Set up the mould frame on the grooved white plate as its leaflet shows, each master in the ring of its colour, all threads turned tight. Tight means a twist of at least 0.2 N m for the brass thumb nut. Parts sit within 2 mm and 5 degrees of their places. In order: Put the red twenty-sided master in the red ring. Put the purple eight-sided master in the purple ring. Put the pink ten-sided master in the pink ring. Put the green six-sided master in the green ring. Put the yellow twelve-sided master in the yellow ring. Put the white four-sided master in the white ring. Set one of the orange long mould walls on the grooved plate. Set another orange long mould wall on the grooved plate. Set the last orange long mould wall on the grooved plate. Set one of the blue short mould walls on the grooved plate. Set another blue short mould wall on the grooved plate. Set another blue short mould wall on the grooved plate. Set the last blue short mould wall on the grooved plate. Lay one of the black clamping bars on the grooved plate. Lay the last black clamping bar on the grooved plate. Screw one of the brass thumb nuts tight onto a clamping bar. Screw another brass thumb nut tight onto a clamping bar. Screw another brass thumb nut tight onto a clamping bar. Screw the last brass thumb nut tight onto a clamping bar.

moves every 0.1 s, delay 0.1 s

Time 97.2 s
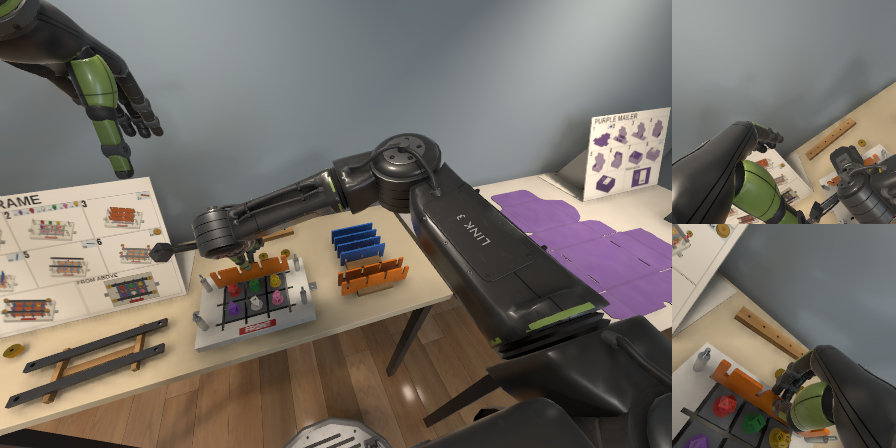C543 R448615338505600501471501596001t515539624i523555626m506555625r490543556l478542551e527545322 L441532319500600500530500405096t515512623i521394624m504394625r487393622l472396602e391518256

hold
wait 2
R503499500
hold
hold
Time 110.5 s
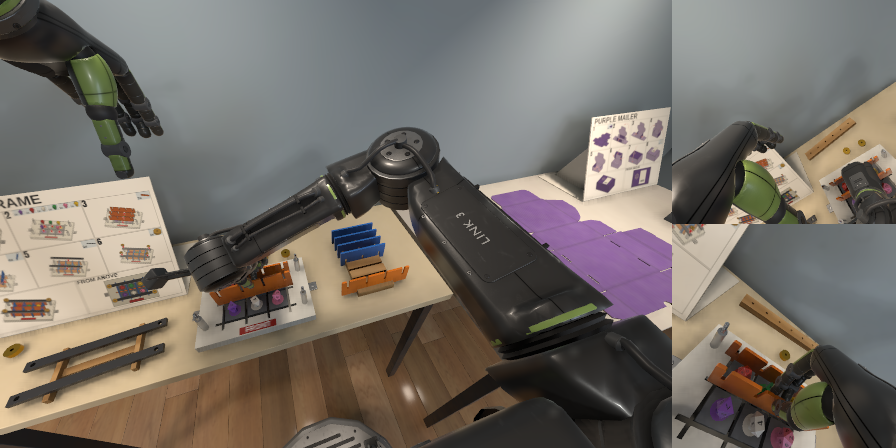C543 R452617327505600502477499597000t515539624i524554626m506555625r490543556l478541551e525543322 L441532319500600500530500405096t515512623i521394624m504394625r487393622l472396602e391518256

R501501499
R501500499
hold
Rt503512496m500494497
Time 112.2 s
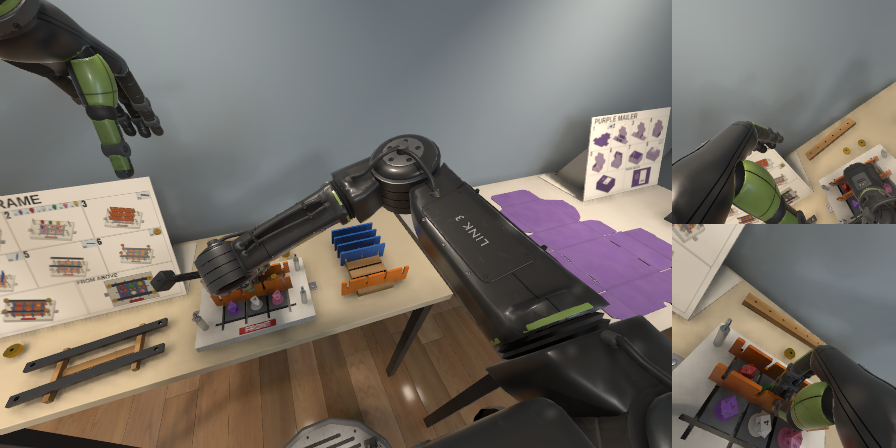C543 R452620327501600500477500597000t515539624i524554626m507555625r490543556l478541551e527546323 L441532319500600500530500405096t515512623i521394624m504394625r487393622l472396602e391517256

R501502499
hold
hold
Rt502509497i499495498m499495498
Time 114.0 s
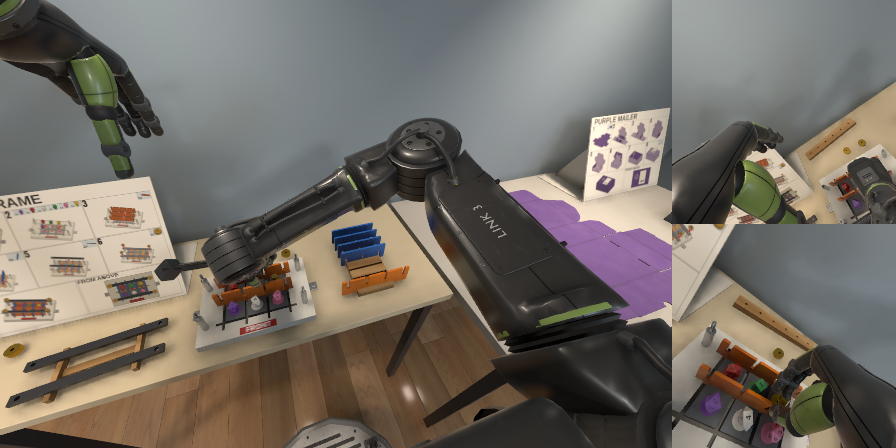C543 R459613327501600501477499597012t515533625i524561626m507560625r490541563l478539559e534540324 L441532319500600500530500405096t515512623i521394624m504394625r487393622l472396602e392518256

R553496506499499500500e551493503
R553497506r500499501e552493499
R553496506500498499500r500499501e555495495
R553496505e557497491
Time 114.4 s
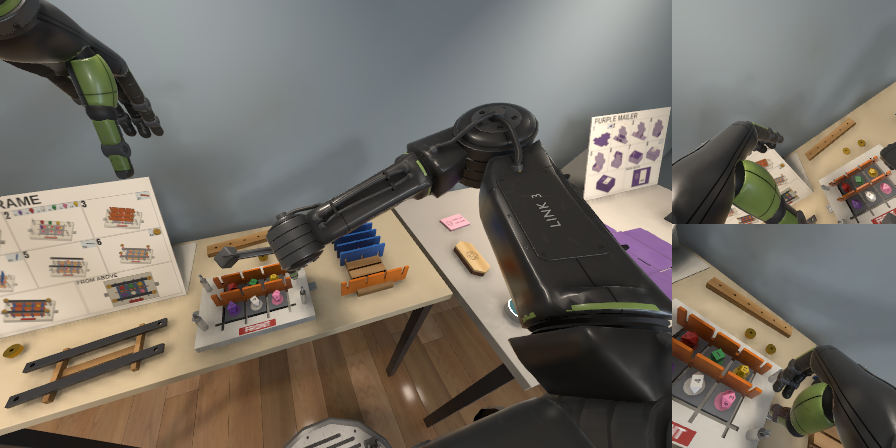C543 R481610330499600500476500597012t515533625i524561626m507560625r490541565l479539559e557536325 L441532319500600500530500405096t515512623i521394624m504394625r487393622l472396602e391518256

R553496505499499500500
R552497506499499500500
R552496506
R552497505499499499500e557506470
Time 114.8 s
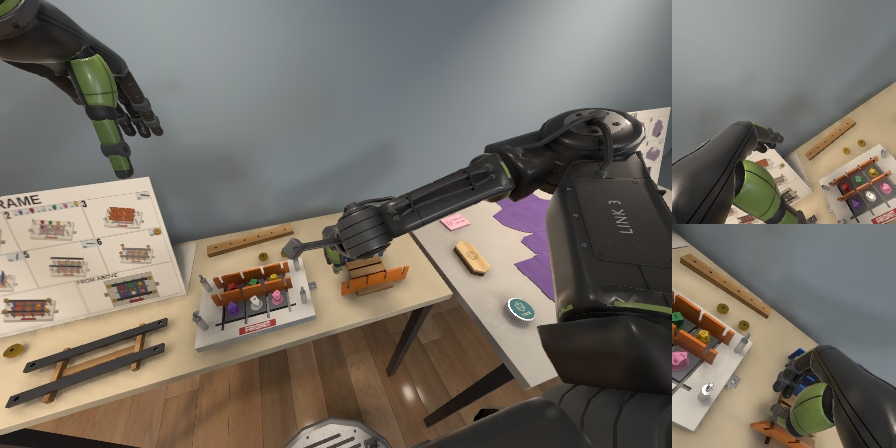C543 R504609333499600500473500596012t515533625i524561626m507560625r490540566l479539559e583537319 L441532319500600500530500405096t515512623i521394624m504394625r487393622l472396602e391518256

R548503505499498500500e552510467
R541510504
R525515502
R509515500500500499500
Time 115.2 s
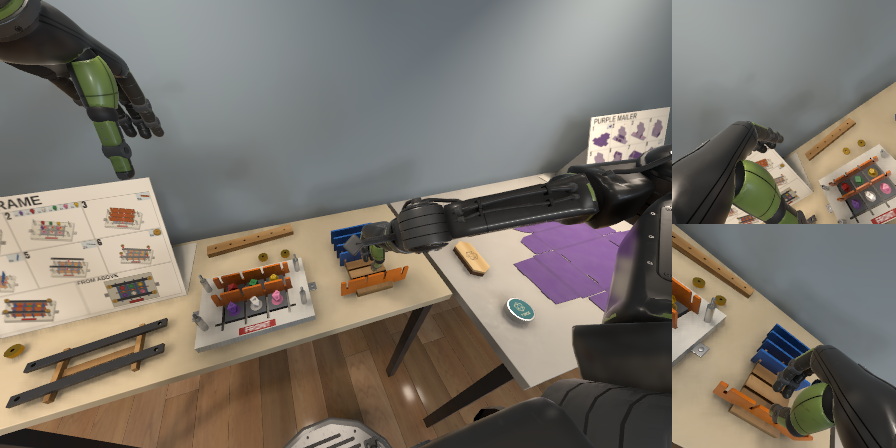C543 R524611335499600499471501596012t515533625i523561626m507560625r490540566l479539559e606542305 L440533320500600500530500405096t515512623i521394624m504394625r487393622l472396602e391518256

R501509500
hold
R499499499
hold
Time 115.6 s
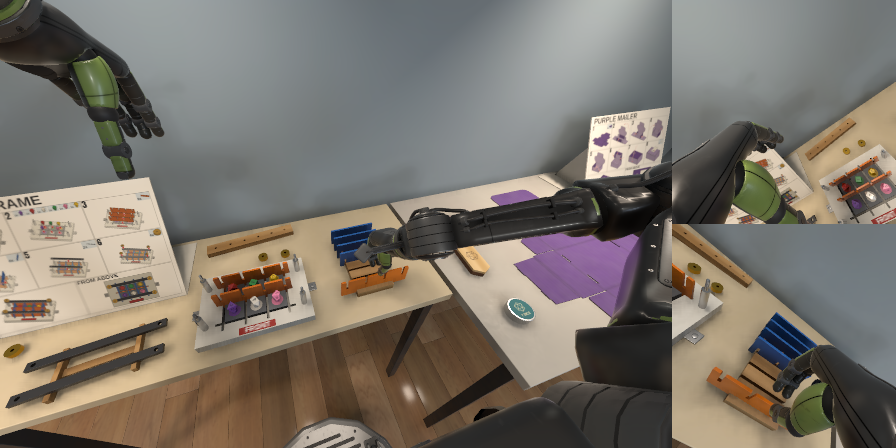C543 R527615336500600499471501596012t515533625i523561626m507560625r490540566l479539559e608545304 L440533320500600500530500405096t515512623i521394624m504394625r487393622l472396602e391518256

hold
hold
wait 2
R499499499
R498499499
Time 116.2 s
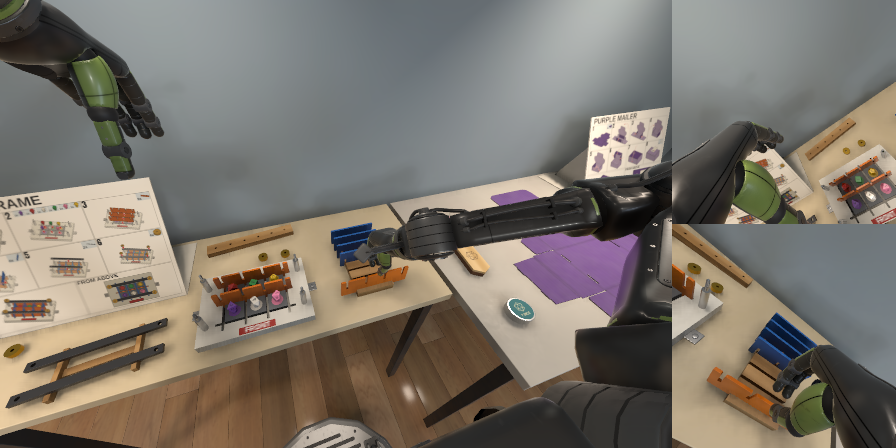C543 R527615336500600499471501596012t515533625i523561626m507560625r490540566l479539559e608545305 L440533320500600500530500405096t515512623i521394624m504394625r487393622l472396602e391518256

hold
hold
hold
R500503498
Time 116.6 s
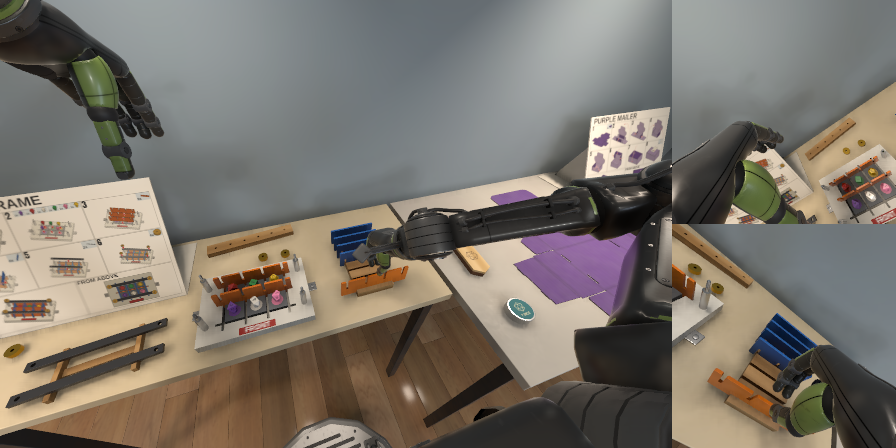C543 R526615336500600499471501596012t515533625i523561626m507560625r490540566l479539559e607545305 L440533320500600500530500405096t515512623i521394624m504394625r487393622l472396602e391518256

R500508497
R500511498
R500512499
R500510499e501510501
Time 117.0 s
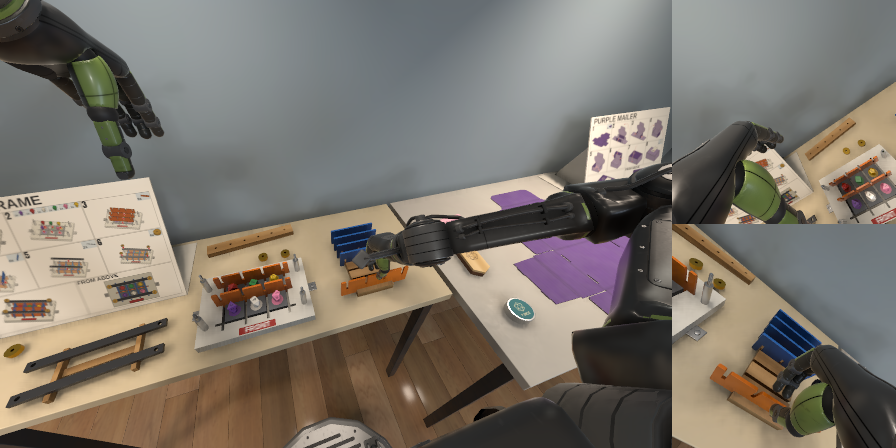C543 R527619336500600499471501596012t515533625i523561626m507560625r490540566l479539559e607546306 L440533320500600500530500405096t515512623i521394624m504394625r487393622l472396602e391518256

R499507499e501510501
hold
R500500499
hold
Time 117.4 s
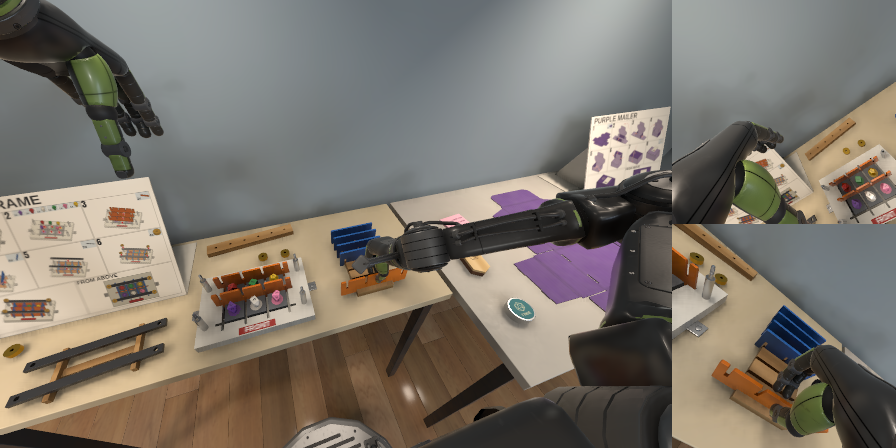C543 R526622336500600499471501596012t515533625i523561626m507560625r490540566l479539559e607549306 L441532320500600500530500405096t515512623i521394624m504394625r487393622l472396602e391518256

hold
Rt500506500i500494500m500496501
R499500499
Rt500506500i500494500m500495500
Rt500506500i500494500m500494500
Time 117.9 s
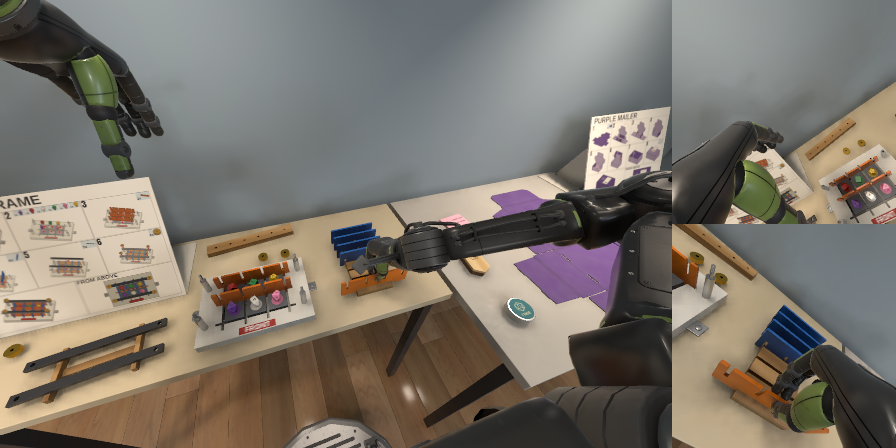C543 R526622336500600499471501596004t515537625i524556626m507557626r490540566l479539559e607550306 L440532320500600500530500405096t515512623i521394624m504394625r487393622l472396602e391518256

Rt500503499i500498499m499498499
Rt501507497i499496498m499497498r500500499l500500499
Rt502512495i498495497m499496497r500500497l500500497
R500499499t502513495
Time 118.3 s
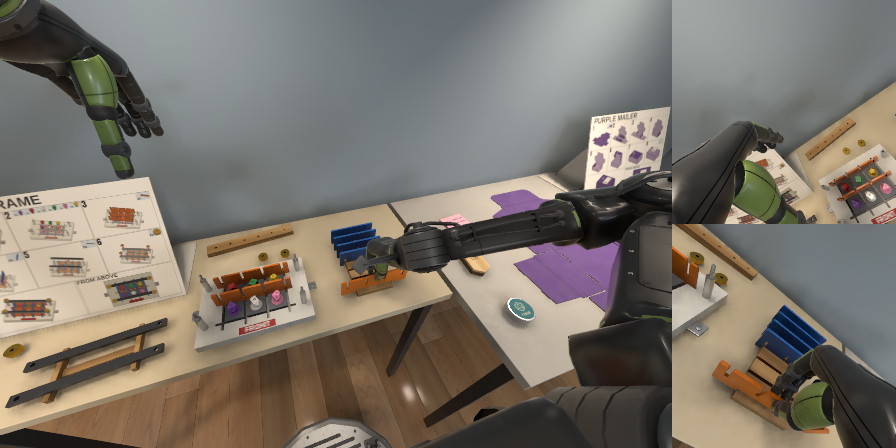C543 R526622336500600499471501596001t515538625i524555626m506555625r490540565l479539559e607550306 L440532320500600500530500405096t515512623i521394624m504394625r487393622l472396602e391518256

Ri499493498m500495498r500500497l501500497
R500498499r500500497
R500495499i499493497l501501498
R500489499t501511496i498493497r500500497l500500498
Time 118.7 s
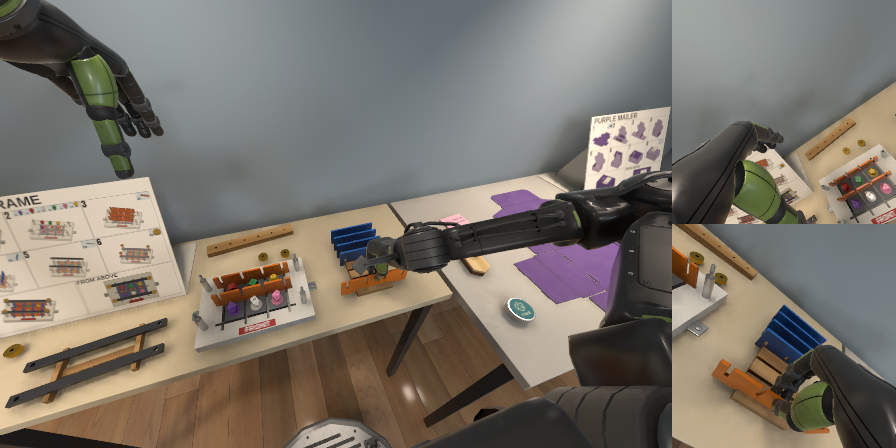C543 R526622336500600499471501596001t515539624i524555626m507555625r490540561l479540555e607550306 L440532320500600500530500405096t515512623i521394624m504394625r487393622l472396602e391518256

R499480499
R498470499r500501497l500500498
R491461497
R481456494e485476508
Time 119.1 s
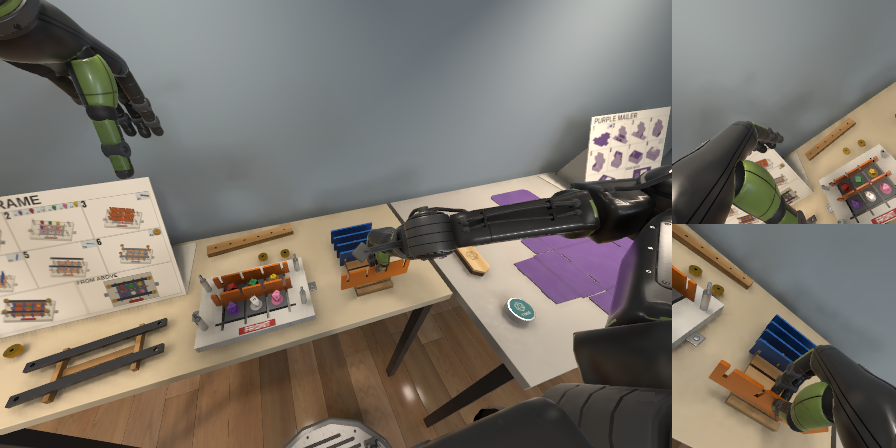C543 R526612335500600499471501596000t515539624i524554626m507555626r490540558l479540553e608547305 L441532320500600500530500405096t515512623i521394624m504394625r487393622l472396602e391518256

R467465490500500499500m499494497r500501499l500501499e469472520
R456477486e454472527
R450488484500500499500
R448493484501500499500r499501499l500501499
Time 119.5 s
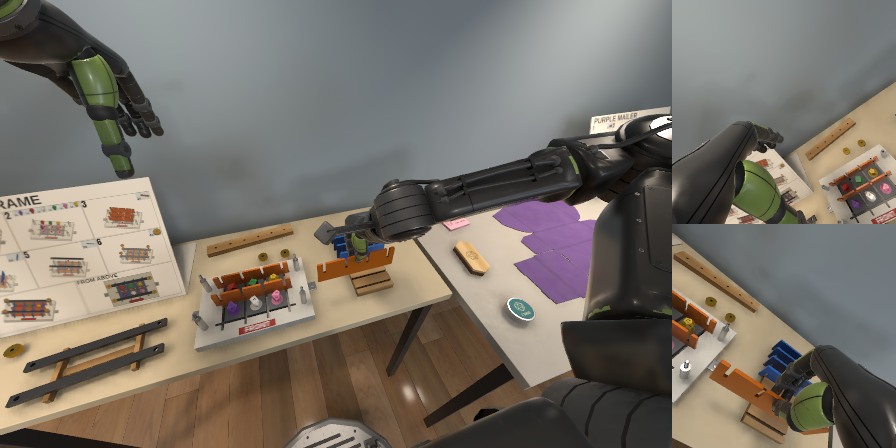C543 R510599331501600499471501596000t515539624i524554626m506555625r490541557l478541552e595536312 L440532320500600500530500405096t515512623i521394624m504394625r487393622l472396602e391518256

R448495483501500499500
R449496483e436488514
R449496483500500499500
R448495484
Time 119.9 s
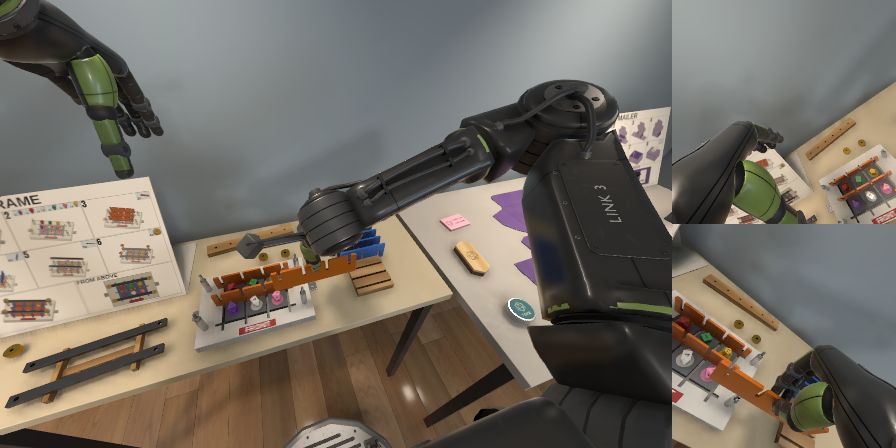C543 R488598324503600500472501596000t515539624i524554626m506555625r490542556l478542551e568530322 L441532319500600500530500405096t515512623i521394624m504394625r487393622l472396602e391518256

R449496484501499499500
R450497484e443497494
R453506485
R459517486500500500500
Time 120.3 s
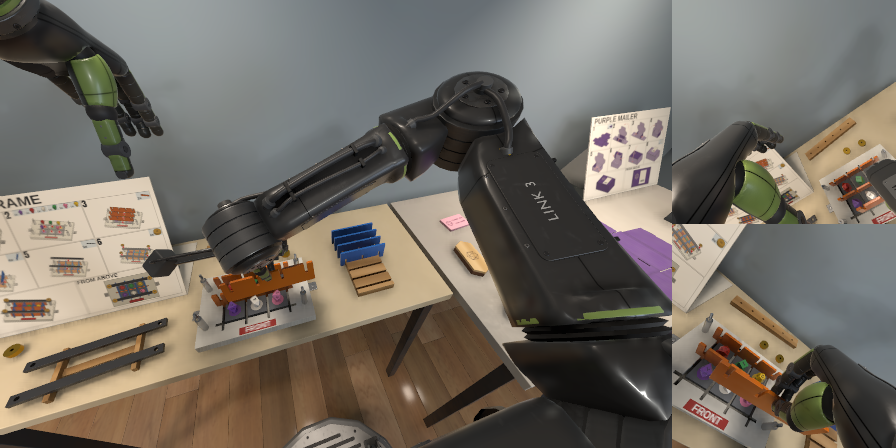C543 R465597317505600501471501596000t515539624i524554626m506555625r490542556l478542551e542528322 L441532319500600500530500405096t515512623i521394624m504394625r487393622l472396602e391518256

R475531491
R491539496
R500534499e490517501
R502522500e494509500
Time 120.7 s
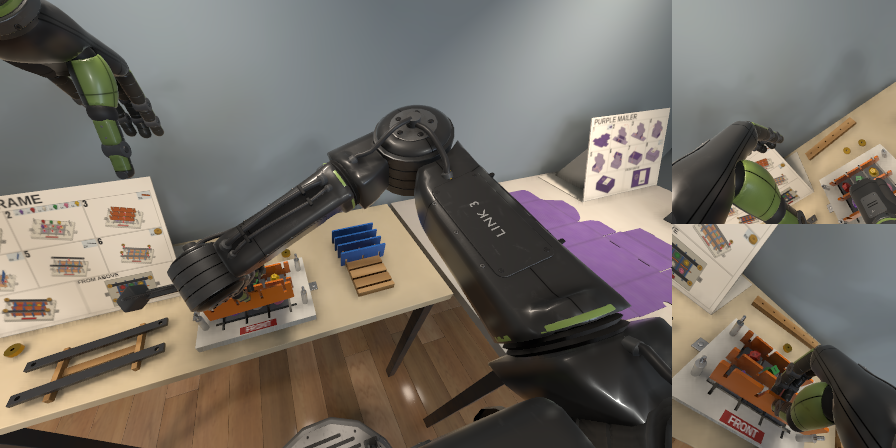C543 R456611314505600500471501596000t515539624i524554626m506555625r490542556l478542551e527536320 L441532320500600500530500405096t515512623i521394624m504394625r487393622l472396602e392518256

R501510499e496507500
R501502499
hold
hold
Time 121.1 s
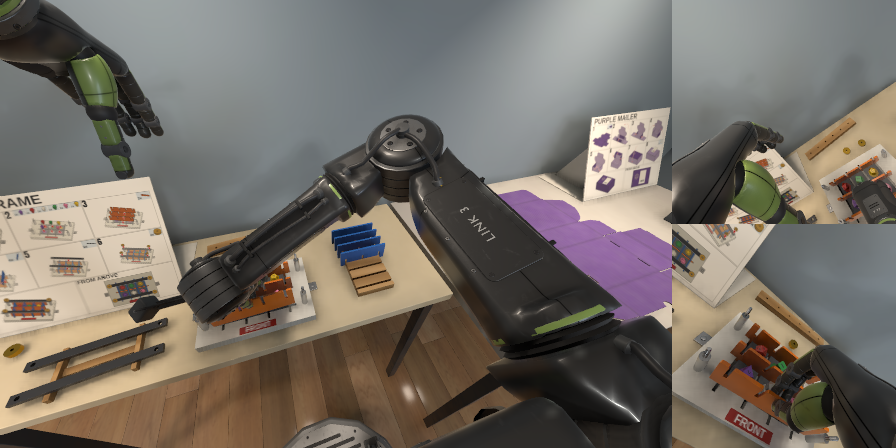C543 R455616314505600500471501596000t515539624i524554626m506555625r490542556l478542551e525539321 L441532319500600500530500405096t515512623i521394624m504394625r487393622l472396602e391518256

hold
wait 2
R503499500
hold
hold
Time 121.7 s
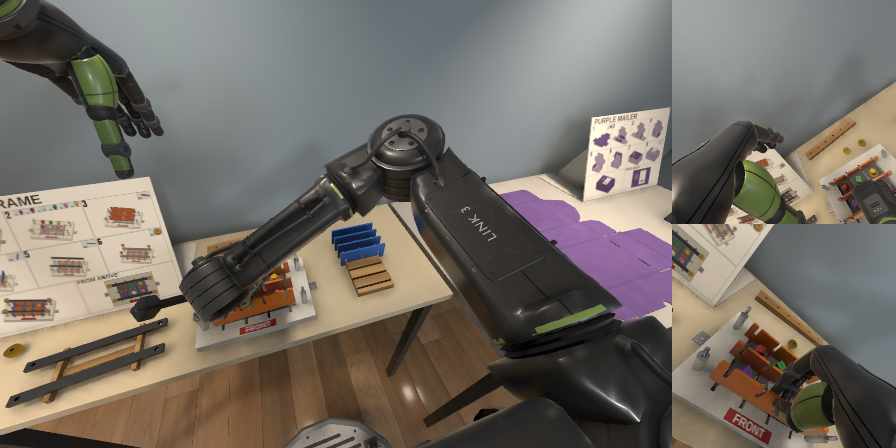C543 R456616314505600500471501596000t515539624i524554626m506555625r490542556l478542551e525539321 L441532319500600500530500405096t515512623i521394624m504394625r487393622l472396602e391518256

hold
R500500500503501499500e495504499
R500501500505501499500e493508499
R500501499504501499500
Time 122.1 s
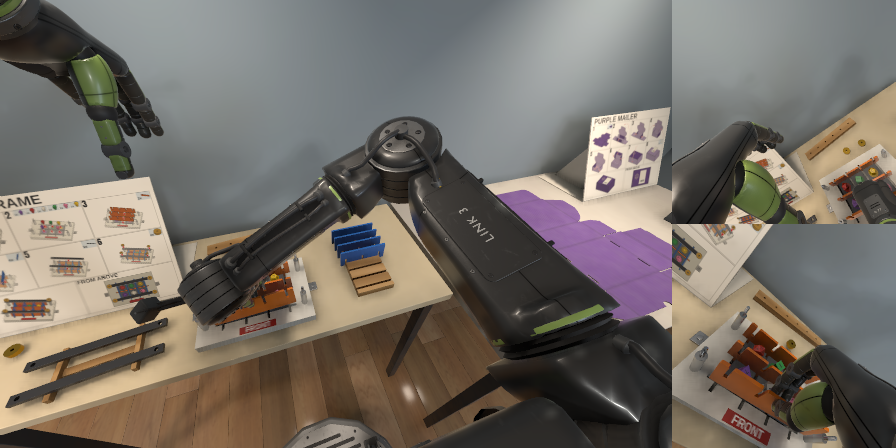C543 R456616315506600503472499596000t515539624i524554626m506555625r490542556l478542551e525540321 L441532319500600500530500405096t515512623i521394624m504394625r487393622l472396602e391518256

R501501499e498510501
R501501500e502513503
R501501500e503511503
R501501499e501511502
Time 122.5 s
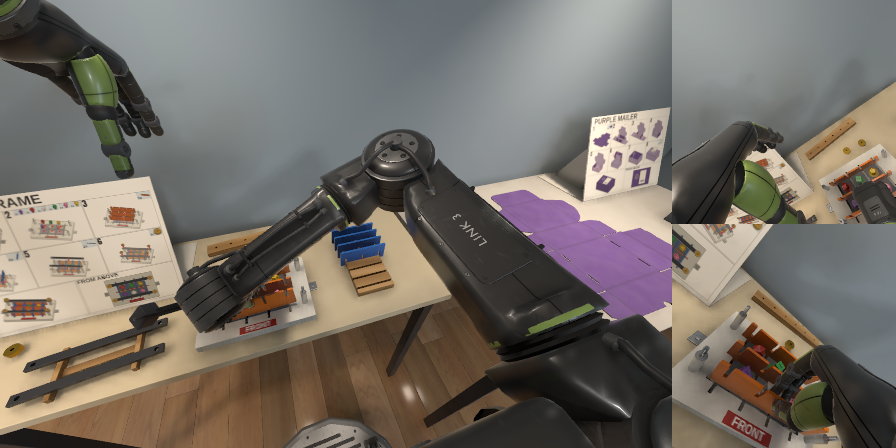C543 R456617315507600505473497596000t515539624i524554626m506555625r490542556l478542551e524543321 L441532319500600500530500405096t515512623i521394624m504394625r487393622l472396602e392517256

R501502499e501511502
R501503499t501511497i498492497r500501499
hold
R501500499
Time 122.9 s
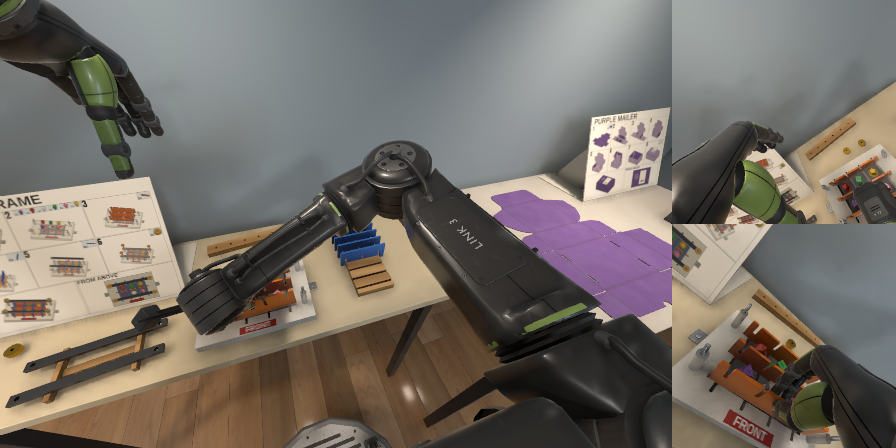C543 R456618315507600505473497596001t514539624i524554625m506555625r490542556l478542551e524548322 L441532319500600500530500405096t515512623i521394624m504394625r487393622l472396602e391518256

hold
hold
R500500499499501500500e499505500
R498500499499502499500e498509500
Re498510500
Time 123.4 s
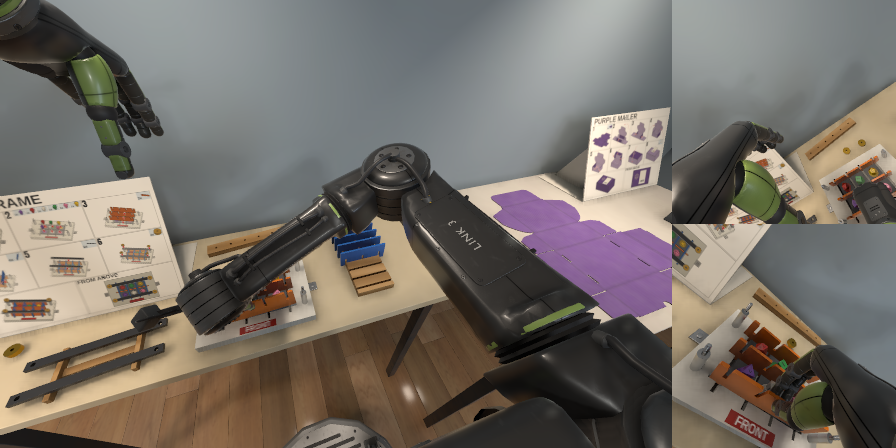C543 R455619314507600505474497596000t514539625i523554625m506555625r490543556l478542551e524549322 L441532319500600500530500405096t515512623i521394624m504394625r487393622l472396602e391517256

R500500499
R502501500499500502500e506507503
R503502500499500503500
R504502500499500504500
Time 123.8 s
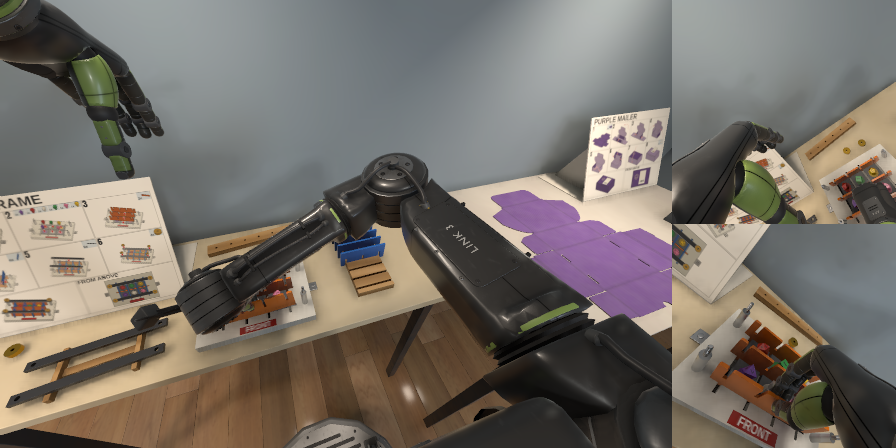C543 R455620314506600503474498597000t514539625i523554625m506555625r490543556l478542551e524552322 L441533319500600500530500405096t515512623i521394624m504394625r487393622l472396602e392518256

R503502500499500503500
R502502500500500502500
R502502500
R502502500
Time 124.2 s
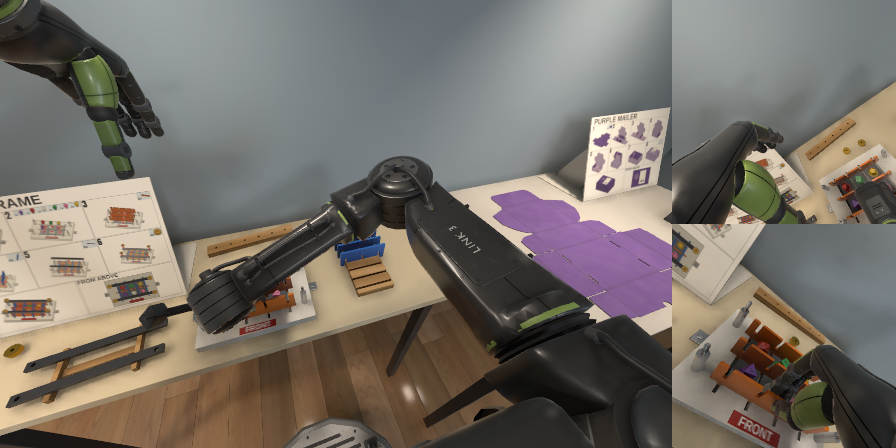C543 R455621315502600503474498597000t514539625i523554625m506555625r490543556l478542551e527554323 L441533319500600500530500405096t515512623i521394624m504394625r487393622l472396602e391518256

R502502500
hold
R501500499
hold
